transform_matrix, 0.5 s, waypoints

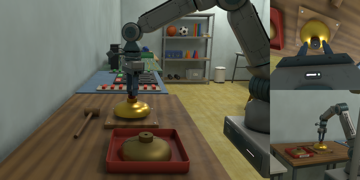R 585 -24 123, 1 0 -100, 38 -93 1, 51. Camera 573 872 338, 0 -97 -23, -100 0 0
matrix: 0.926 0.376 0.010 0.585 0.376 -0.926 -0.001 -0.024 0.009 0.005 -1.000 0.123; gripper: 0.051

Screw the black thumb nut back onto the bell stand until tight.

matrix: 0.926 0.378 0.012 0.575 0.379 -0.926 -0.002 -0.025 0.010 0.007 -1.000 0.195; gripper: 0.075
